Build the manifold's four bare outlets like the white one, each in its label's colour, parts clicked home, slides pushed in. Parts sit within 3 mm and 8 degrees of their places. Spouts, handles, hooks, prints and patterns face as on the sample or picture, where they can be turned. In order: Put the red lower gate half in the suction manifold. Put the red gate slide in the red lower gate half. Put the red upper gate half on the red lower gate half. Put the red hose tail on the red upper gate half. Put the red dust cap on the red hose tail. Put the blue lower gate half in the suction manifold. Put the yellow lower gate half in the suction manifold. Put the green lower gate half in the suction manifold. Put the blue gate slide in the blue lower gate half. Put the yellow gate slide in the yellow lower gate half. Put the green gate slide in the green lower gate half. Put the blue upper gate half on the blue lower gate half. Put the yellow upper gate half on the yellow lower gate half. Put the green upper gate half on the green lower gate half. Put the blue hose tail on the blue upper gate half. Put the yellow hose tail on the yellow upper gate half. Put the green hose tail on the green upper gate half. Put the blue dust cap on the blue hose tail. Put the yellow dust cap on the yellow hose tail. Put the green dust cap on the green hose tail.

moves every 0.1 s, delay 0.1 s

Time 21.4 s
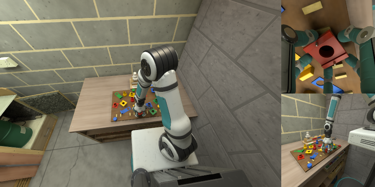C554 R496704347500600500408500460063t500461647i535489647m523532647r477532647l465489647e513545319 E493554

Ri495501500r499501500l505501500
Ri498501500m501500500l501500500
Rt500505499i495502498m496494499r504495499l506502498
Rt500509498i490503496m492489497r507490497l511503496
Rt500512496i486504494m490486495r509487495l515504494
R501495500m492488495l515504494
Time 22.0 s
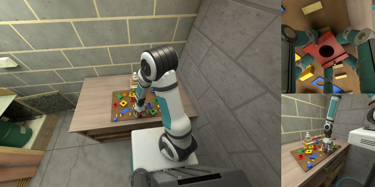C554 R496704347500600500408500460060t500461647i532490646m521530646r479531646l467490647e513545319 E493554

R501487500r506489496
R502476504m494488495
R502466512500501500500m495488496
R503463524500503500500
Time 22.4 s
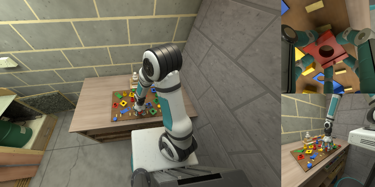C554 R497697349500600500408500460059t500461647i532490646m520530646r479530646l467490647e518540312 E493554

R504465535500503500500
R504470543500503500500
R504474546500504500500
R505478548500504500500
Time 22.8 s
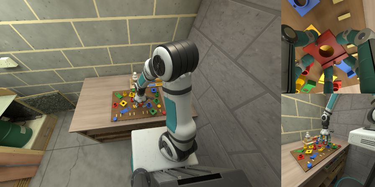C554 R498682366500600500406500465059t500461647i532490646m521530646r479530646l467490647e523538311 E493554

R505480549500504500500i487503495r504489496l515503494
R505482549500504500500
R505485550501504500500
R506487551501504500500
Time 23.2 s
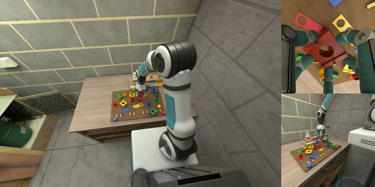C554 R500674388500600499404499471059t500461647i532490646m521530646r479530646l467490646e524542319 E493554

R506488551501504500500
R505490551500504500500m496488496l514503495
R505493551500504500500
R505496552501504500500
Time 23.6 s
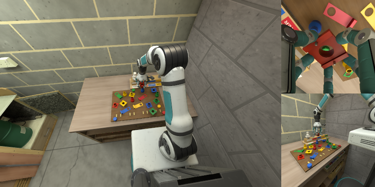C554 R502670411500600499403499477059t500461647i532490646m521530646r479530646l467490647e524552331 E493554

R506497552501504500500
R506501550501504500500
R505505548501504500500r503489497
R504511544501503500500
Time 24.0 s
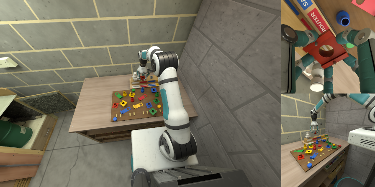C554 R504670433500600499401500483059t500461647i532489646m521529646r479530646l467490647e524570344 E493554

R503517537501503500500
R503520526
R502517513
R501511504
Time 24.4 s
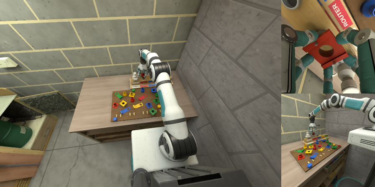C554 R505678448500600499401500486059t500461647i532489646m521529646r478530646l467490647e524588352 E493554

R501504500
R501500499501501500500
hold
Ri486502496m497488496r503489497l515502495
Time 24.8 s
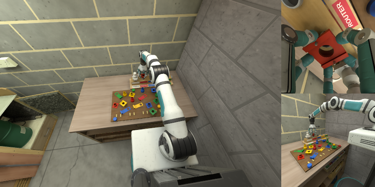C554 R505680448500600500401500487059t500461647i532489646m521529646r478530646l467490647e524589352 E493554

R501500499
R501502499
R501505499
R501510499
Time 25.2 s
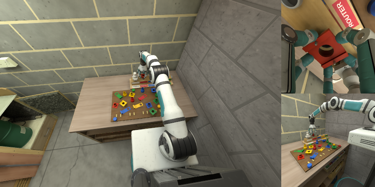C554 R505682449500600500401500487059t500460647i532489647m522529646r479529646l467489647e524590353 E493554

R501512499
R501511499
R501508499
hold
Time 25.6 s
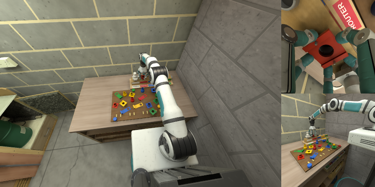C554 R505687449500600500401500487059t500460647i532489647m522529646r479529646l467489647e524593353 E493554

hold
R501501499
R501502499t500523491i473507487m489477489r510478490l527506487
R501503499t500535482i459512472m479465475r520466477l542511472
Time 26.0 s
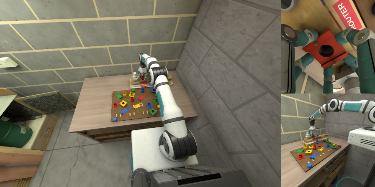C554 R505688449500600500401500487058t500460647i532489647m521529646r479529646l468489647e524593354 E493554

Rt500541475i452514462m474459466r525460467l548514462
R502506499m476460468r523461469l548513463
R501509499t500540476m480461470r519461471
R501512499m482461471r517461473
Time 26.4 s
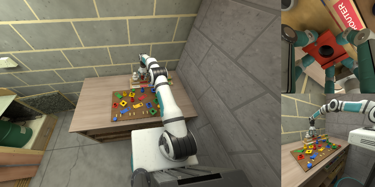C554 R505688449501600500401501487053t500461646i531490645m516528644r484528644l469490645e523594354 E493554

R501515498
R501516498t500539478i454515464m476462468r523462468l546515464
R502517499
R501518499
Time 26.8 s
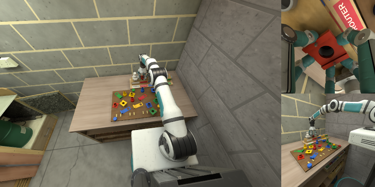C554 R505689450501600501401501487051t500462645i532492645m511529643r489529643l469492645e523595355 E493554

Ri454513465m481461469r519461470l546512465
hold
hold
R500511499
R500505499
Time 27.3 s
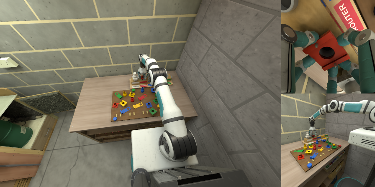C554 R505689450502600501401502487050t500463645i531492645m510529643r490529643l469492644e523595355 E493554

R500501499
R500498499
R500497499
hold
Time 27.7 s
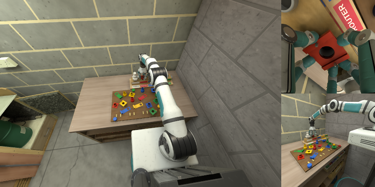C554 R505688449502600500401502487050t500463645i531492645m509529643r491529643l469492645e523594354 E493554

hold
Rt500520492i473507487m489478488r511478488l527507487
Rt500501500i499500500m500499500r500499500l501500500
Rt500499500i500500501m501500500r499500500l501500500
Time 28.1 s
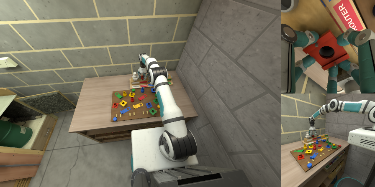C554 R505688449501600500401501487052t500462645i532492646m510530644r491530644l468492645e523593353 E493554

Ri500501500l500500499
Rt500500499i499501499m500500499r500500499l500501499
Ri499501499
Rt500497500i503499499m503503500r497503500l496499500
Rt500493501i510496500m511508502r489508502l490496501
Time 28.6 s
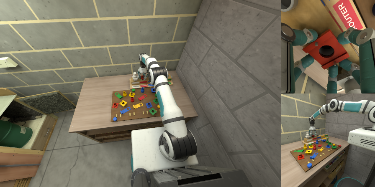C554 R505688449500600500401500487056t500459645i534491646m511531643r489532643l466491645e523593353 E493554

Rt500491501i511495500m513506502r486506502l489495501
Rt500495501i507496501m511504502r488503502l493496501
Rt500499501m507501502r493501502
Rt500502500m504500501
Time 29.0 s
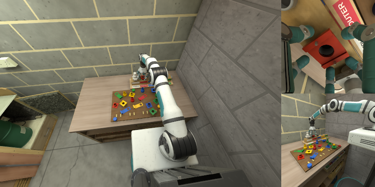C554 R505688449500600500401500487075t500451646i544486646m524537646r476537645l456487646e524593353 E493554

Rt500503500i499500500
Rr499500500
hold
hold
R502495498
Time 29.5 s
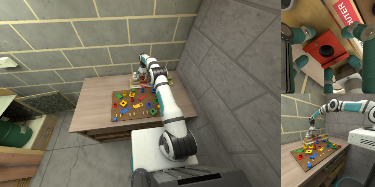C554 R505688449500600500401500487076t500454646i544486646m526537646r473538647l456486646e524593353 E493554

R501488498
R501484499
R501485499
R501489499
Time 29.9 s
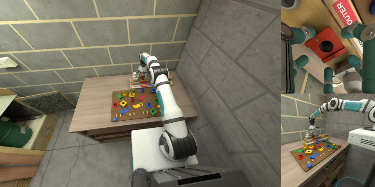C554 R505683449500600500401500487076t500454646i544486646m526537646r473538647l456486646e524590353 E493554

hold
hold
hold
R501493496500504500500t500503500i497501500m498497500r502497500l503500500
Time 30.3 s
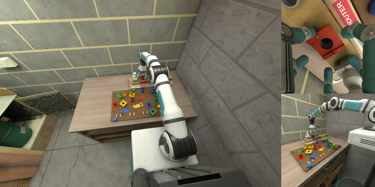C554 R505682449500600500401500487076t500454646i544486646m526537646r473538647l456486646e524590352 E493554

R501487492500509500500t500507500i494502500m496494500r504494500l506502500
R499487484500517500500t500509500i491503500m495492500r506492500l509503500
R497491476500524500500t500511500i489503500m494491500r506491500l511503500
R497495470500529500500t500511500i489503500m493491500r507490500l511503500
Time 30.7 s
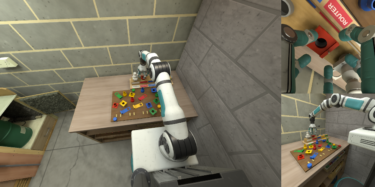C554 R504677442500600500401500512058t500464646i536489646m522530647r478530647l464489646e523579348 E493554

R497499467500532500500t500502500i498500500m499499500r501498500l502500500
R496503467500533500500t500510496i486505494m491487494r509487494l514505494
R496504468500532500500t500501500i499500500m499499500r501499500l501500500
R497505468500532500500t500503501i498501501m498498501r501498501l502501501
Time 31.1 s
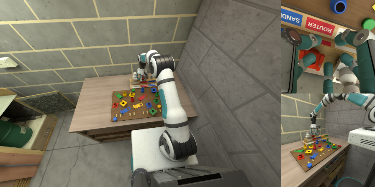C554 R502679428500600500418500557036t500473644i525492644m515520644r485521644l475492644e523566341 E493554

R497507468500533500500t500498501i502499501m501501501r499501501l498500501
R497508468500533500500t500514493i480506490m488483489r512483489l520507490
R497508468500532500500t500501501i500500501m500500501r500500501l500500501
R496508468500532501500t500500501i500500501m500499500r501499500l500500501
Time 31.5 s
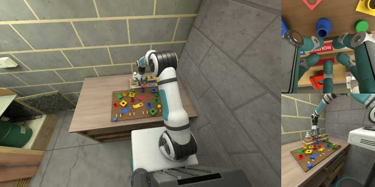C554 R500682414501600501456500590020t500479643i517494641m510514641r490514641l483495641e522558336 E493554

R496509467500533501500t500507497i492503496m495493496r506493496l508502496
R497510468500533500500t500497501i504499502m503505502r497505502l496498502
R497510468500532500500i506498503
R496511468499532500500r493509505
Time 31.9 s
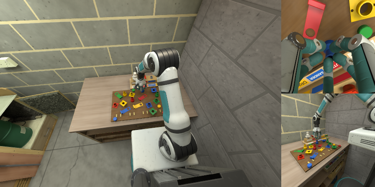C554 R498687400501600501504499600030t500476645i522493645m513518644r487518644l478493645e520553331 E493554

R497511469500532501500m503504502
R498511472500529501500l498500501
R498509476500524500500
R498507483500517500500
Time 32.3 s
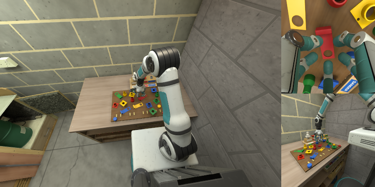C554 R496692388500600500546499589038t500473646i526491646m516522646r484522646l474492647e519551328 E493554

R499505490500511500500
R501502495
R501500498
hold
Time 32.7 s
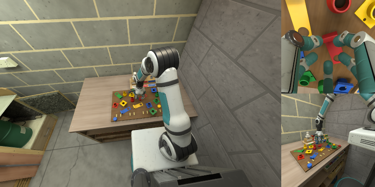C554 R496694386501600500555499584038t500473646i526491646m516522646r484522646l474492647e518550327 E493554

hold
R501507500
R501516500
R501520500
R500519500
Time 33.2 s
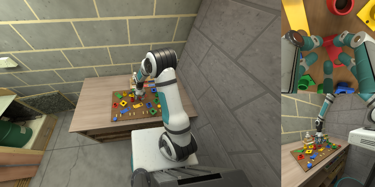C554 R496700386501600500555500584038t500473646i526491646m516522646r484522646l474492647e517554331 E493554

R501519499
R501518498
R501511499
hold
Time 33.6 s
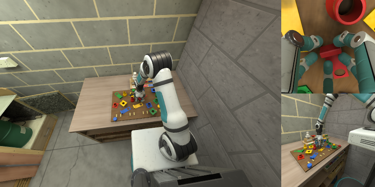C554 R496707386501600500555500584038t500473646i526491646m516522646r484522646l474492647e515559334 E493554

hold
hold
Rt500503500i497501500m499498500r502497500l504501500
Rt500505500i496502500m498496500r503496500l505501500
Ri495502500l505502500
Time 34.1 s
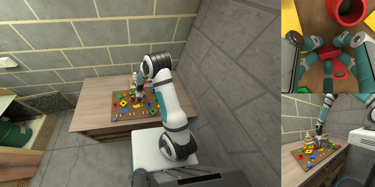C554 R496707386501600500555499584034t500475646i524492647m515521646r485520647l476492647e515559334 E493554

Rt500505500i495502500m497496500r503496500l505502500
Rt500505500i495501500m497497500r503496500l505502500
Ri495502500m497496500r503496500l501500500
Rt500505500i500500499m501500500r503496500
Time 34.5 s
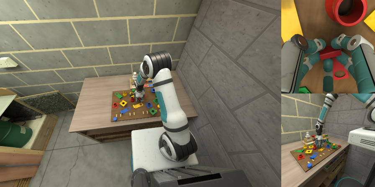C554 R496707386501600500555499584024t500481646i520493647m512518647r489516647l480494647e515559334 E493554

Rt500505500i501500499r503496500
Rt500505500r503496500
Rt500505500r503495500
Rt500505500r503495500
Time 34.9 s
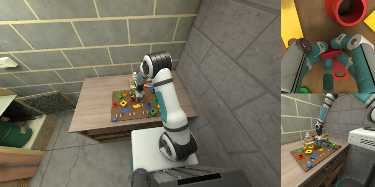C554 R496707386501600500555499584018t500487647i521493647m513519647r492512647l480493647e515559334 E493554

Rt500501499m499499499r501498499l502501499
Rt500505497i492503497m495493496r505493495l509503496
Rt500510494i486505493m491487493r509487490l515505492
Rt500513492i483506490m490485491r511484487l517506490
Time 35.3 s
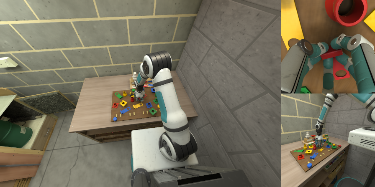C554 R496707386501600500555500584013t500488646i518493646m510516645r494511647l483495646e515559334 E493554

Rt500508495i492505495m496492496r506488492l510503495
R501495499i496506497m499494497
R501488499r504487492l509501495
R502477502500498501500
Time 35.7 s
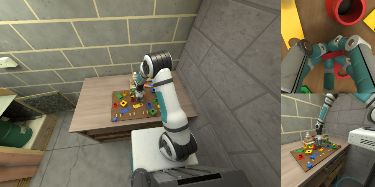C554 R496705386501600500555499584011t500489646i515492644m509515645r495511646l484495645e516557333 E493554

R503465508500493501500
R505460517500488500500m500493497r503486492
R508461528500483500500i497507498m500493498
R510466538500479500500
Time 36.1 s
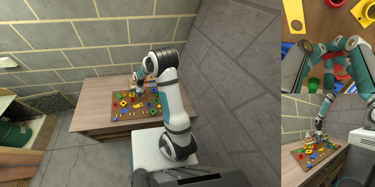C554 R497689394500600501539500592011t500488646i515492644m509515644r494510646l484495645e520551329 E493554

R511472543500477500500t499509495i496508497m500492497r503485491l510502495
R512478546500476499500t499510494i494509496m499491496r504483490l512503494
R512482548500474500500t499512493i492509495m498489495r505481489l513503493
R512486548500474500500i492509494m498488494r505481488l514504492
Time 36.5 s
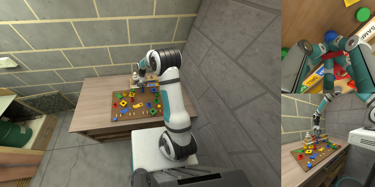C554 R502679414500600500502500600011t500489646i515493644m509515645r494510646l484495645e523556335 E493554

R513490549500474500500t499512493
R512495547501475500500t499512493i492510495r505480488
R511500541501478500500
R508503530501483500500
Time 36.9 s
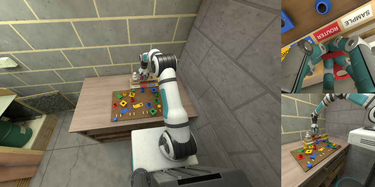C554 R507677435500600499466500594011t500489646i515493645m509515644r494510646l484495645e525570344 E493554

R505506518501490500500t499512493i493510494m499489495r504480488
R503505508501495500500t499510494i496510496m501491497r502482490l512503494
R502502502t499508495i499509497m503493498r502485492l509502495
Rt499509495
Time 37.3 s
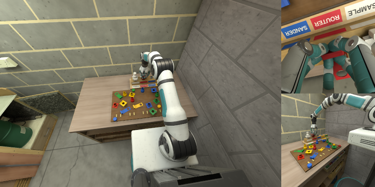C554 R508679440500600500456500590011t500488646i516493644m509515645r494510646l484495645e526576348 E493554

Rt499509495m503492498
Rt499509495
R502500499t499509495
R503501499501501500500t499509495
R503502499502501501500t498509495
R503503499502501501500t498509494
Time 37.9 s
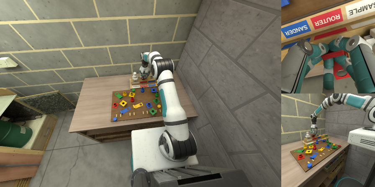C554 R509680440500600501457499590012t500488646i516493644m509515645r494510646l484495645e526575347 E493554

R503504499t498509494
R502506499t498509494
R501506499t498509495
R500506499t498509495m503491497
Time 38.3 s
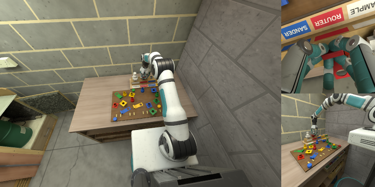C554 R509683440499600502458498591012t500488645i516493644m509515645r494510646l484495645e526576348 E493554

R500504499t498509495
R501501499t498509495
Rt498510495
Rt498510495i497509498
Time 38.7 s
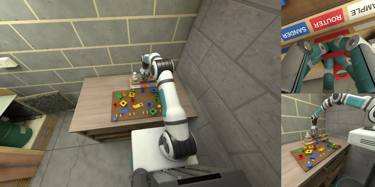C554 R509684440499600502458498591011t500488645i516493644m509515645r494510646l484495645e526577348 E493554

Rt498510495
Rt499505497i498504499m501496499r502492496l505501498
Rt500500499i500500499m500499500r500499500l501500500
Rt500499500i501500500m501500500r499500500l499500500
Rm501501500r499500500
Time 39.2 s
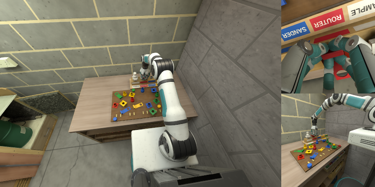C554 R509684440499600502458498591014t500487646i517491645m509516645r494511647l483494646e526577348 E493554

Rt500499500i502501500r499500500
Rm502501500r499501500l499499500
Rt500494499i506500500m504504500r496504499l495498500
Rt500487500i513498501m509509501r491510499l490497501
Ri515498501m509509501
